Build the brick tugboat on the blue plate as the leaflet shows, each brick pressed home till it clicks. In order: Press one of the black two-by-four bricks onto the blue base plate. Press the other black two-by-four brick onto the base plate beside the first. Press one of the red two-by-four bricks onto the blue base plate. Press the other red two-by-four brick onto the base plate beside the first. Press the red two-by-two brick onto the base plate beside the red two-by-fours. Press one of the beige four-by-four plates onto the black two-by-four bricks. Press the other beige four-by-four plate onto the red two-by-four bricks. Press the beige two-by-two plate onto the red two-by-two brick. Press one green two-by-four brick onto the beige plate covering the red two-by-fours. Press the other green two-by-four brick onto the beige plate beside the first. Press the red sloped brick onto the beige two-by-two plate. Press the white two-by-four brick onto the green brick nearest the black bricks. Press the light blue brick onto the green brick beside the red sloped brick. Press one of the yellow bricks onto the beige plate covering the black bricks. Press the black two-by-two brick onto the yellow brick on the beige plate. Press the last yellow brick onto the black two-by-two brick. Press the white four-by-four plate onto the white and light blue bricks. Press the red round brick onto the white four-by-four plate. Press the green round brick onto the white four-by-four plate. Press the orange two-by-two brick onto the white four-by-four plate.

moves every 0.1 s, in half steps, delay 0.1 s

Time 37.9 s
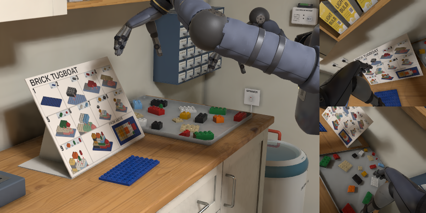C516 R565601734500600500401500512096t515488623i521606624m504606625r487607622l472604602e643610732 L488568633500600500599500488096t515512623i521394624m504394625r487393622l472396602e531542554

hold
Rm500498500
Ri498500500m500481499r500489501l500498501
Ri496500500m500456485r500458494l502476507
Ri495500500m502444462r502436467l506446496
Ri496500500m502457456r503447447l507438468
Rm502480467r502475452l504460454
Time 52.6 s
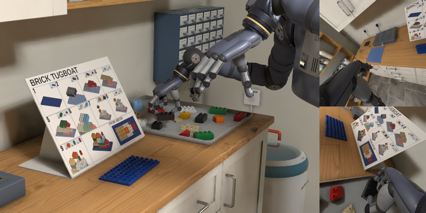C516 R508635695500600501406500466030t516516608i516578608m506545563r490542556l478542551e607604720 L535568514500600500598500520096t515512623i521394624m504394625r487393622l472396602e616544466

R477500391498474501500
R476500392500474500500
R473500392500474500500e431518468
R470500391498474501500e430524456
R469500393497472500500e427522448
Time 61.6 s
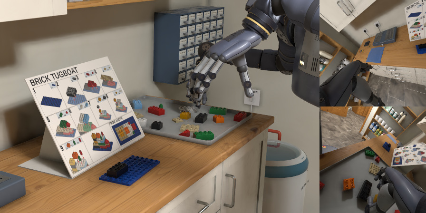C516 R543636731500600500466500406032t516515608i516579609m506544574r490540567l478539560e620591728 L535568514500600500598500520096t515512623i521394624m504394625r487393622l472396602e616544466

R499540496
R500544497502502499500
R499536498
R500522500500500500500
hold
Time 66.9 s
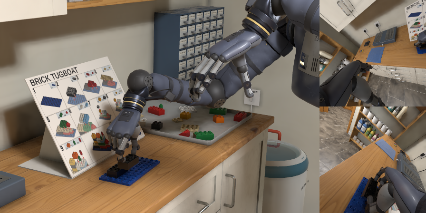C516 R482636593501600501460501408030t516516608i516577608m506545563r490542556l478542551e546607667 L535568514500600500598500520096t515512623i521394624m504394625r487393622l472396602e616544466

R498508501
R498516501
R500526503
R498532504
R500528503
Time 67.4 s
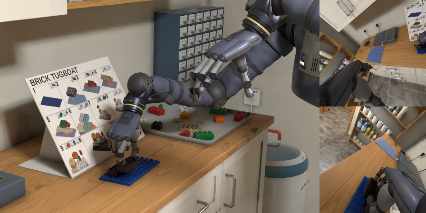C516 R482641593500600500460500408030t516516608i516577608m506545563r490542556l478542551e548608667 L535568514500600500598500520096t515512623i521394624m504394625r487393622l472396602e616544466

R500518500
R500508500
hold
hold
hold
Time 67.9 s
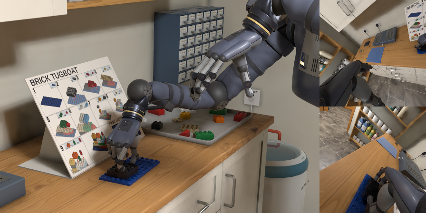C516 R482644594500600500460500408030t516516608i516578608m506545563r490542556l478542551e548609667 L535568514500600500598500520096t515512623i521394624m504394625r487393622l472396602e616544466

hold
R500512500502500499500t500506499i500494499
R501522502503500498500t500499500i500499500
R502532503505500497500t500500501i500501501
R502540503505500497500
R501544504505500497500
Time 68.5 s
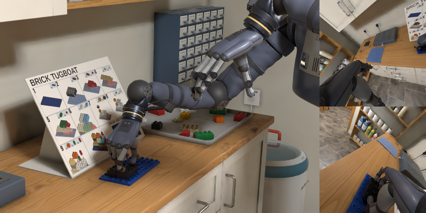C516 R482644594500600501460501408031t516516607i516578607m506545563r490542556l478542551e548609666 L536568514500600500598500520096t515512623i521394624m504394625r487393622l472396602e616544466

R502542503i500500502
R503544505t500500502i500500503
hold
Rt500500503i500500504
R502546506
hold
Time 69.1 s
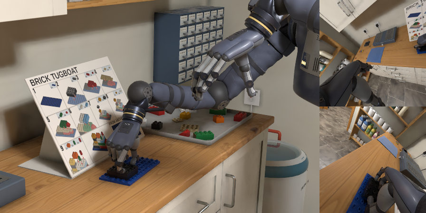C516 R482645593500600502460502409031t516515607i516578607m506545563r490542556l478542551e548609666 L536568514500600500598500520096t515512623i521394624m504394625r487393622l472396602e616544466

R502546506i500501504
R502544506t501500504i500501505
R502538506502500496500i500502505
R502528506500500497500
R502522506499500498500
R501514504499500498500i500503504
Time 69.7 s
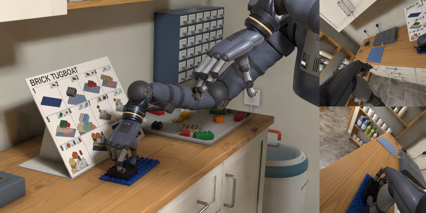C516 R482644593500600501459500409031t516515609i516577610m506545563r490542556l478542551e548609667 L536568514500600500598500520096t515512623i521394624m504394625r487393622l472396602e616544466

R500500503t500500503i499503503
R500486500t500500502i499503502
R500486500t500498500i499504501m500499511r500498510l501497508
Rt500501499i500499499r500498509
Rt499504498i500494498m500499507r500499506l500499505
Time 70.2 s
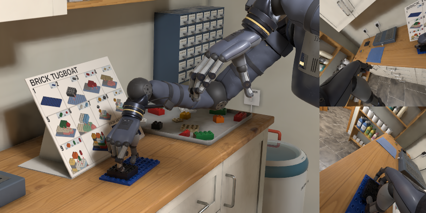C516 R482642594500600500459501409032t516516612i516580613m506544564r490542558l479541552e548609667 L535568514500600500598500520096t515512623i521394624m504394625r487393622l472396602e616544466

Rt499499499i500499500m500500504r500500503l500500503
R501496504t500502499i500498500m499500500r499500500l500501500
R508482519500506500500t500504499i500496499m500500497r500500497l500500498
R518468539500514500500m500500497r500500497l501500497
R530472567500524500500m500500497r500500497l501501497
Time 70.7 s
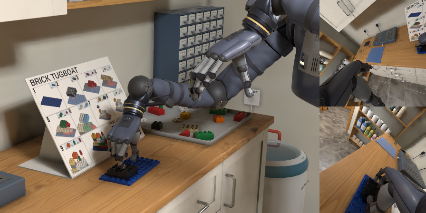C516 R483640595500600500458501409027t515518610i516576612m506543572r490540564l478540558e548609669 L535568514500600500598500520096t515512623i521394624m504394625r487393622l472396602e616544466

R539486590500532500500t500495500i499505500m500500504r500500503l500500503
R541496601500536500500t501495498i500505497r500501503l500499502
R540500602500538500500t500494499i499506499l500499503e569518574
R536500600499538498500r500500502e570514568
R534500601499538498500
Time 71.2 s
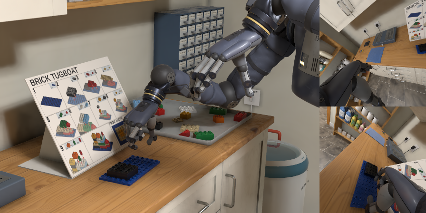C516 R492636618500600500433500426030t516516608i516578609m506543574r490541565l479539559e563613688 L535568514500600500598500520096t515512623i521394624m504394625r487393622l472396602e616544466

R531500603502538499500
R528498603502538499500
R525498605502538499500
R523498606502538499500
R520500605502538499500
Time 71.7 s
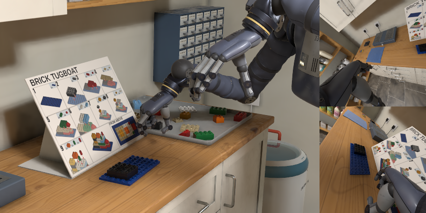C516 R501636649500600499409500458032t515515608i515579609m506543574r490540566l479539559e585611709 L535568514500600500598500520096t515512623i521394624m504394625r487393622l472396602e616544466

R519500604500538500500e565488533
R515498605500538500500e559490525
R511498607502538499500e551488520
R509498606502538499500
R507500607502538499500
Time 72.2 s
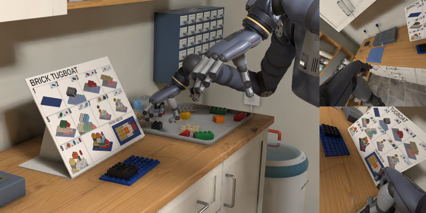C516 R505635675500600499401500489032t515515608i515579609m506543574r490540566l479539559e598609715 L535568514500600500598500520096t515512623i521394624m504394625r487393622l472396602e616544466

R504500607502538499500
R501498606502538499500
R499498606502538499500
R496500606503538500500
R493498605501538502500
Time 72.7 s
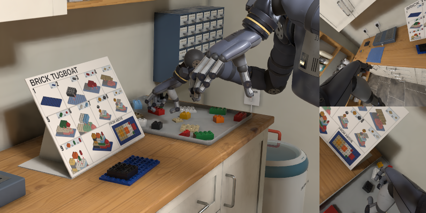C516 R506634707500600499404501528032t515515608i515579609m506543574r490540566l479539559e606607717 L535568514500600500598500520096t515512623i521394624m504394625r487393622l472396602e616544466

R491498606500538500500
R487498607502538499500
R486498605502536499500
R482498603503536500500
R482500600503536500500
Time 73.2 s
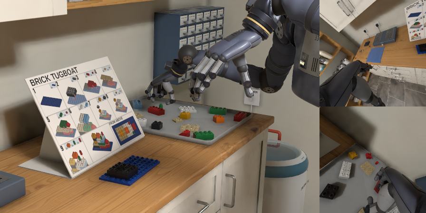C516 R504634734500600499418501557032t515515608i515579609m506543574r490540566l479539559e602606718 L535568514500600500598500520096t515512623i521394624m504394625r487393622l472396602e616544466

R485508579500528500500
R489516554500520500500
R495512528503510500500
R499504508
hold
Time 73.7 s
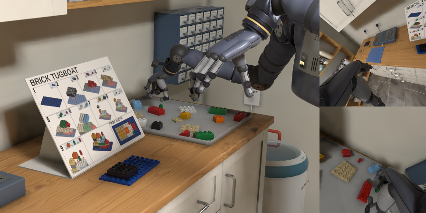C516 R500636752500600499433501574032t515515608i515579609m506543574r490540566l479539559e594604719 L535568514500600500598500520096t515512623i521394624m504394625r487393622l472396602e616544466

hold
hold
hold
R500520497500498500500e506502501
R502540496500496500500
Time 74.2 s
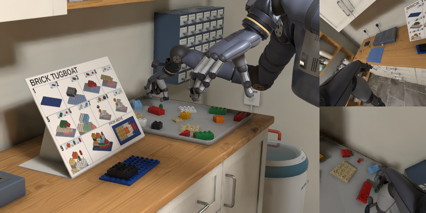C516 R500637752500600500433500574032t515515608i515579609m506543574r490540566l479539559e595604719 L535568514500600500598500520096t515512623i521394624m504394625r487393622l472396602e616544466

R502544496
R502534499
R500518500
hold
hold
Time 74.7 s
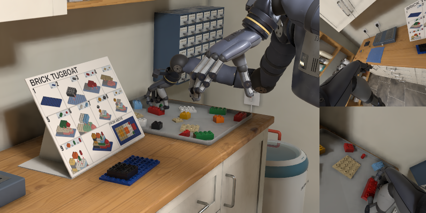C516 R500645752500600500432500573032t515515608i515579609m506543574r490540566l479539559e596606717 L535568514500600500598500520096t515512623i521394624m504394625r487393622l472396602e616544466

Rt501505498i501495498
hold
Rt501503499
Ri500497500m500500499r500500499
Rt500507500i501492499m500500497r500500497l500501498
Rt500511498i502489497l501500497
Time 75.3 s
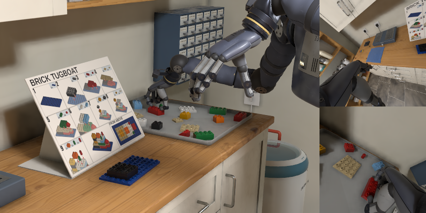C516 R500645752500600500432500573030t516516607i516578608m506543574r490540566l479539559e596606717 L535568514500600500598500520096t515512623i521394624m504394625r487393622l472396602e616544466

Rm500500497r500500497l501501497
R500502500i502489497m500500497r500500497l501501498
Rm500500497r500500497l501500498
Rm500500497r500500497l500500498
hold
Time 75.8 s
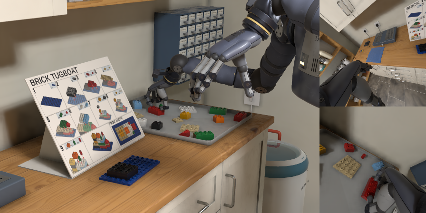C516 R500645752500600500432500573030t516516608i516578609m506544569r490540561l479540555e596606717 L535568514500600500598500520096t515512623i521394624m504394625r487393622l472396602e616544466

Rm500500497r500501497l500500498
hold
R500484497m500500497r500501497l500501498
R503454493500498500500
R506440474500488500500m500501498r499501498
R514452436500474500500
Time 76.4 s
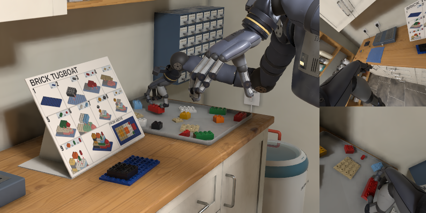C516 R501641751500600500431500573030t516516608i516578609m506544565r490541557l478541552e596606718 L535568514500600500598500520096t515512623i521394624m504394625r487393622l472396602e616544466

R519472409500466500500m500501498r499501499l500501499
R519488399500462500500
R517498395499458498500e533502499
R514502395499456498500e527498500
R510500395498458501500e517498500
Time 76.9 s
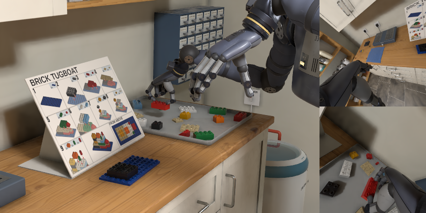C516 R505634725500600501410500544030t516516608i516578609m506545562r489542556l478542551e606606718 L535568514500600500598500520096t515512623i521394624m504394625r487393622l472396602e616544466

R506500393498458501500
R503500393499458498500
R499500394499458498500
R496500393498456501500
R494500394498456501500
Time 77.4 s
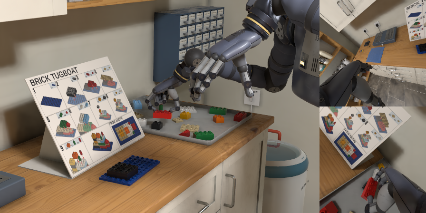C516 R506634699500600501400500510030t516516608i516578609m506545562r489542556l478542551e605605718 L535568514500600500598500520096t515512623i521394624m504394625r487393622l472396602e616544466

R490498395498458501500
R485498395497458500500
R481498396499456498500
R478500396500456500500
R476500397498458501500
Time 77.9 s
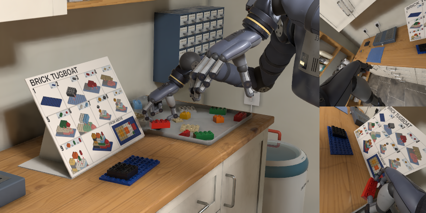C516 R503634670500600501405501469030t516516608i516578609m506545562r489542556l478542551e593605717 L535568514500600500598500520096t515512623i521394624m504394625r487393622l472396602e616544466

R472500397498458501500
R468500398498458501500
R465498398497458500500e425516438
R462498400499458498500e425512431
R460500401500458500500
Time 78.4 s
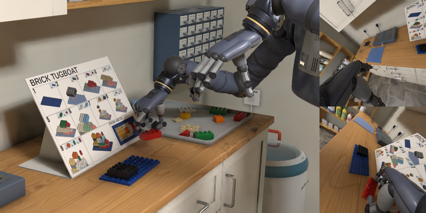C516 R495634639500600500427500431030t516516608i516578609m506545562r489542556l478542551e568609701 L535568514500600500598500520096t515512623i521394624m504394625r487393622l472396602e616544466

R458500402498460501500
R456500406498462501500
R461504420498466501500
R470514440498474501500
R482516464498484501500
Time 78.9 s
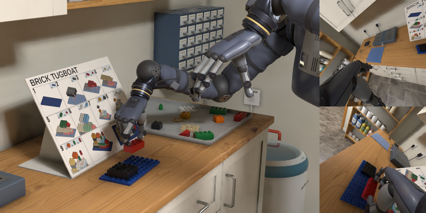C516 R483635615500600500456500410030t516516608i516578609m506545562r489542556l478542551e551607683 L535568514500600500598500520096t515512623i521394624m504394625r487393622l472396602e616544466

R492508486
hold
hold
hold
hold
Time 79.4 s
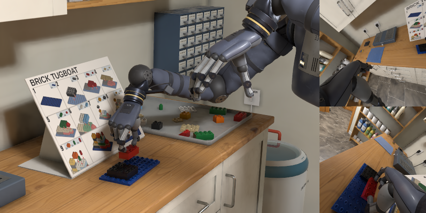C516 R482637612500600500460500408030t516516608i516578609m506545562r489542556l478542551e550607681 L535568514500600500598500520096t515512623i521394624m504394625r487393622l472396602e616544466

R498508501
R500516503
R500526500
R500532497
R500528497
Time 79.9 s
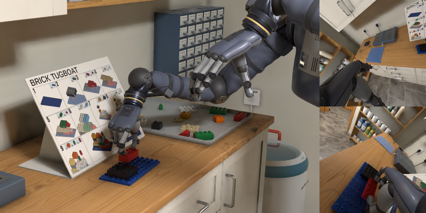C516 R481640612500600500460500408030t516516608i516578609m506545562r489542556l478542551e551607681 L535568514500600500598500520096t515512623i521394624m504394625r487393622l472396602e616544466

R500518500
R500508500
hold
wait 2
R500514500502500499500t500506499i501494499
R501526502503500498500t500501500i500500501
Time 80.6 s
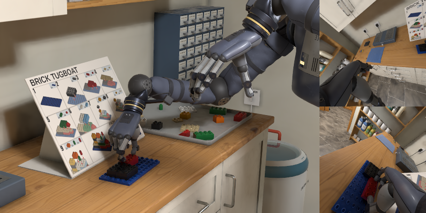C516 R481644612500600500460500408030t516516608i516578609m506545562r489542556l478542551e552609680 L535568514500600500598500520096t515512623i521394624m504394625r487393622l472396602e616544466

R504536502505500497500t500500501
R504544502507500495500
R502548503
R503548505
R503550505
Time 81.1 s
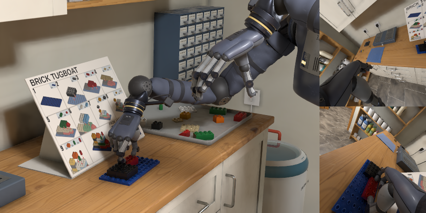C516 R481645612500600501460501408031t516516607i516578607m506545562r489542556l478542551e551608679 L536568514500600500598500520096t515512623i521394624m504394625r487393622l472396602e616544466

Rt500500502i500500503
Ri500500504
hold
Rt500500503i500501505
R503552505
R503550505
R503542505502498496500t500501503i500502505
R503532505500498497500
R502524503500498497500t500501503i500503505
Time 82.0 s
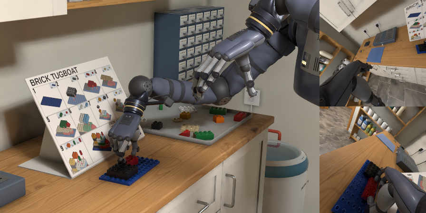C516 R481645611499600501460500408031t516515607i516577608m506545562r489542556l478542551e552609679 L536568514500600500598500520096t515512623i521394624m504394625r487393622l472396602e616544466

R502514503500498497500t500501504
R501500502500500497500t500501503i500504504
R501486502
R500486500t499497501i499504502m500499511r501498510l501497509
Rt499500499i499497498r501498509l501497508
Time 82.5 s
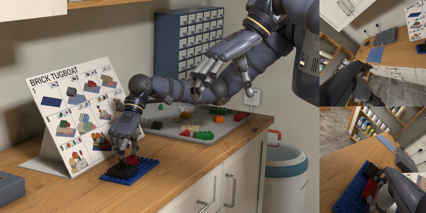C516 R482643612500600500460500408031t516516611i516580613m506545562r489542556l478542551e552608680 L535568514500600500598500520096t515512623i521394624m504394625r487393622l472396602e616544466

Rt500504498i500493497m500499507r500499505l501499504
Rt500499499i500499500m500500504r500500503l500500502
R502496503t500497499i500503499
R513482518t500499500i500501500m500500501r500500502
R528468537t500504499i501495498m500500497r500501498l500501498
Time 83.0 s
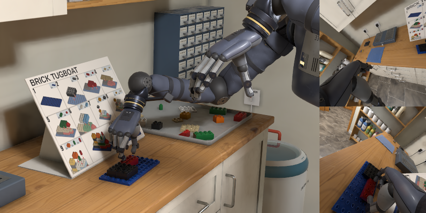C516 R482642612500600500460500408030t515516610i515578612m506543574r490540565l478539559e551608681 L535568514500600500598500520096t515512623i521394624m504394625r487393622l472396602e616544466

R548472562t500507499i501493498r500500497l501501497
R565486582t500505499m500500497r500500497
R570496590t500495499i499505499m500500503r500500502l500500502
R570500590r500500502l500499503
R569500591t500494500
